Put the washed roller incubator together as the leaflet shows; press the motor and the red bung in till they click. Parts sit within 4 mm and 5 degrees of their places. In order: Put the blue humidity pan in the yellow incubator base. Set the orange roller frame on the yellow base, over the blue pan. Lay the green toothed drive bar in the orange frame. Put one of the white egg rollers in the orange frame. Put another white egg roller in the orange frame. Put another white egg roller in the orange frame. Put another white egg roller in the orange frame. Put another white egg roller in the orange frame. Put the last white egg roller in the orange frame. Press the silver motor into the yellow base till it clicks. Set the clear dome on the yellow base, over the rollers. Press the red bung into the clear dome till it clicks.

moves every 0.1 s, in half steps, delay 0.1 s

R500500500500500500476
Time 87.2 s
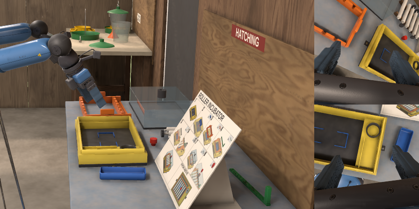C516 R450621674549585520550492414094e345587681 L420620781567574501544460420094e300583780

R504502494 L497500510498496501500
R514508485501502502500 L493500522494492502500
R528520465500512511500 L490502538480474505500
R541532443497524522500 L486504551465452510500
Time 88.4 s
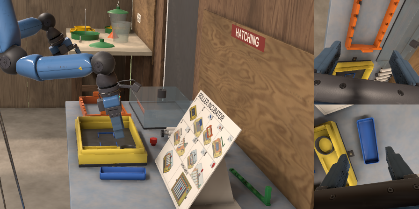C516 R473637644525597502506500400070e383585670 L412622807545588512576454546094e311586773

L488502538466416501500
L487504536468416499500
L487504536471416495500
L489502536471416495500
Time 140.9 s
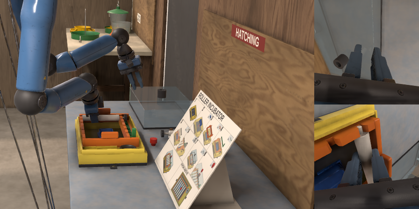C516 R441658748507577563487438577022e402610639 L483636792536593511407535508021e390608763

R500500500500500500510
R500500500500500500504
hold
R497492492
R499478485
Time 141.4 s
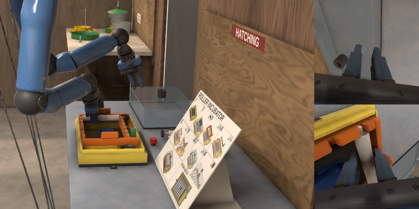C516 R441658748507577563487438577026e402610639 L483636792536593511407535508021e390608763

R508460480498500501500
R524448479496500499505
R562454484493500498500
R600466490489500498500
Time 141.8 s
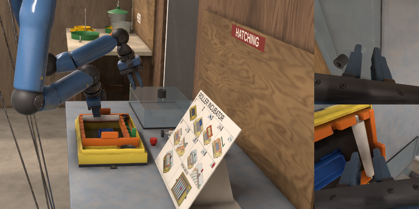C516 R445649744507579561486440579026e400609638 L483636792536593511407535508021e390608763

R619478496484500497500
R624490496482500498500
R626496496480500497500
R626498496479502495500
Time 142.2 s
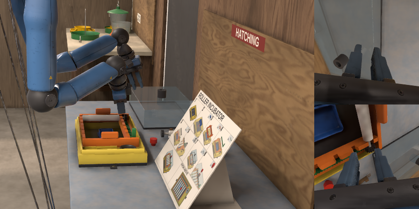C516 R475645742509586550485451586031e413612659 L483636792536593511407535508021e390608763

R625500494477502495500
R625502494477500495500
R624504496477500495500
R624506496480500497500
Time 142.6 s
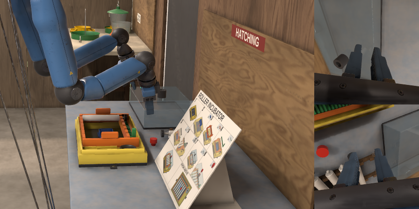C516 R502646741511593535484467593031e433608674 L483636792536593511407535508021e390608763

R624508496482500496500
R618516497482500496500
R597538499484500497500
R570558501489500498500
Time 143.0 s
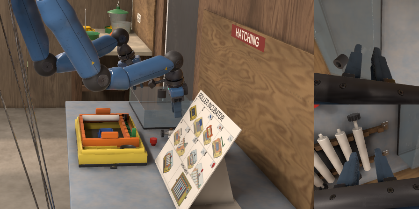C516 R525649741513596524483478596031e449600682 L483636792536593511407535508021e390608763

R537556502
R512542504499500496500
R499524504
hold
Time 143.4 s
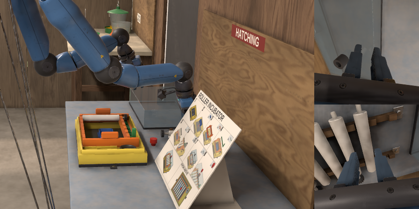C516 R533660741514597520483482597031e458594687 L483636792536593511407535508021e390608763

hold
hold
hold
hold
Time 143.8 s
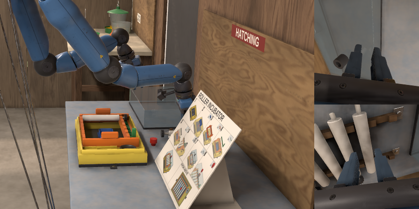C516 R533660742514597520483482597031e457594687 L483636792536593511407535508021e390608763

hold
R501500502
hold
hold
hold
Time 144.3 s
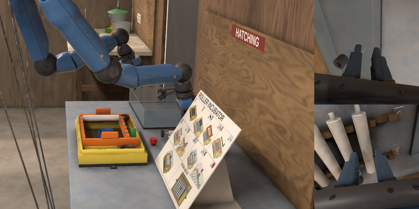C516 R533660742514597520483482597031e458594687 L483636792536593511407535508021e390608763

R500506500
R501516502
R502530506500502500500
R503538508
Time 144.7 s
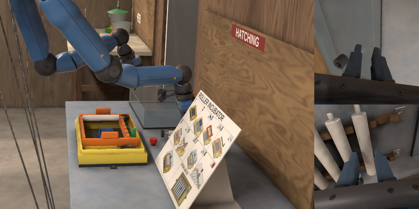C516 R533663742514597520483482597031e458593687 L483636792536593511407535508021e390608763

R505532507
R504520505500500500484
hold
hold
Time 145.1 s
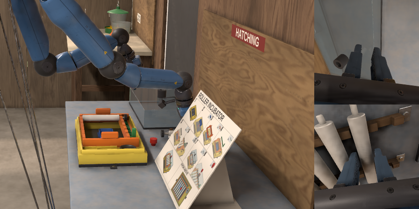C516 R534669744514597520484482597031e461590690 L483636792536593511407535508021e390608763

hold
hold
R500500500
hold
R500492500500500500504
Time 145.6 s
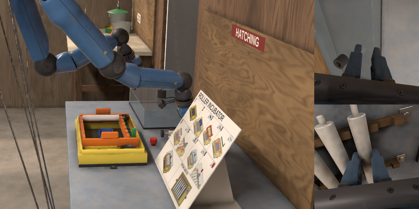C516 R534669743514597520484482597022e461590690 L483636792536593511407535508021e390608763

R500480500
R500462500
R494444500498494501500
R471428497496468499500
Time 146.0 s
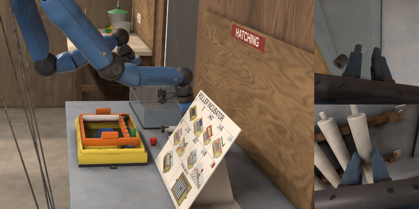C516 R534663743514597520483482597022e460591689 L483636792536593511407535508021e390608763

R448424497492440496500
R427440496490424495500
R416460496490416495500
R415476494492414494500
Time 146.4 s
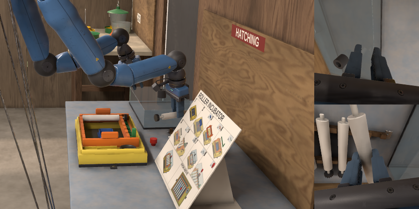C516 R519648743507598519435490575022e450599685 L483636792536593511407535508021e390608763

R420486495493412492500
R424492495492412490500
R427496496494414489500
R428496496499414490500
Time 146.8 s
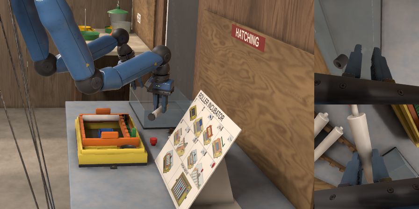C516 R502645741503598517402500519022e440604681 L483636792536593511407535508021e390608763

R428498496501414491500
R429500498501414491500
R429500498502414489500
R428500496505414490500
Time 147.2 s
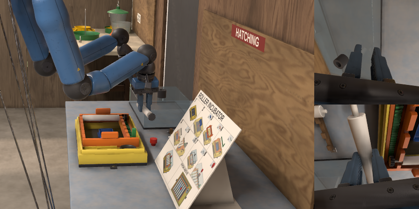C516 R486645741499598519411508455022e431608676 L483636792536593511407535508021e390608763

R427500496507414491500
R423500498508414493500
R418502497509414495500
R411502495509414497500
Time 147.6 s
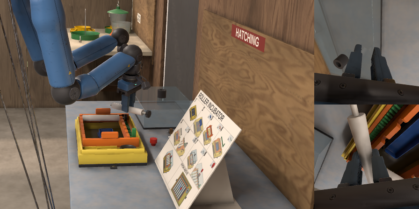C516 R469645740492597522458516411022e423611670 L483636792536593511407535508021e390608763

R407504495512416498500
R413512495511428500500
R426518494507442502500
R456524496504466501500
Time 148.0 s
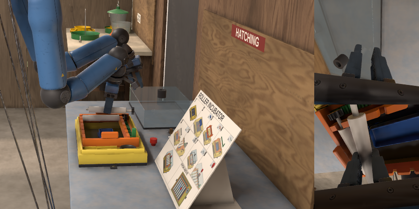C516 R450648739481596521511523403022e416612664 L483636792536593511407535508021e390608763

R487526498503486501500
R500516500
hold
hold
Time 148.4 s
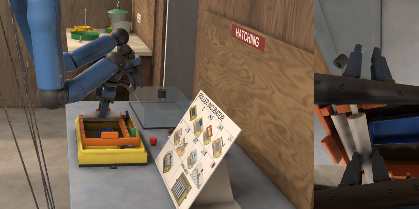C516 R449652738479595521517524404022e415612663 L483636792536593511407535508021e390608763

hold
R500504500
R501508502499502498500
R501514502
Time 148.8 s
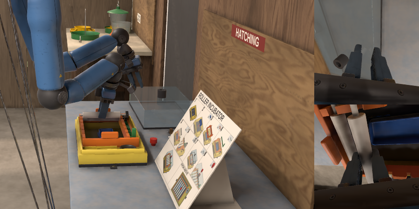C516 R449652738479596521516524404022e415612663 L483636792536593511407535508021e390608763

R500520500
R499522498
R500520500
R500516500
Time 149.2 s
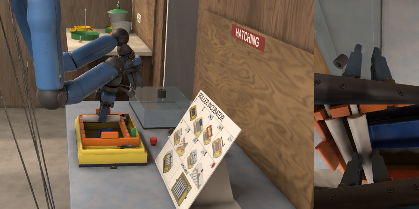C516 R449657739480596521516524404022e415612662 L483636792536593511407535508021e390608763

R500510500
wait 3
R500500500500500500510
R500500500500500500506
hold
hold
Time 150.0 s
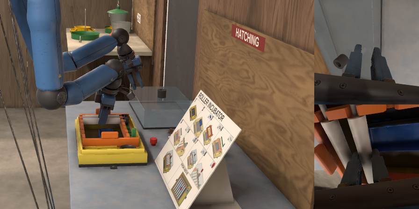C516 R449658739479596521516524404022e415612662 L483636792536593511407535508021e390608763

hold
hold
R501494497
R502482495
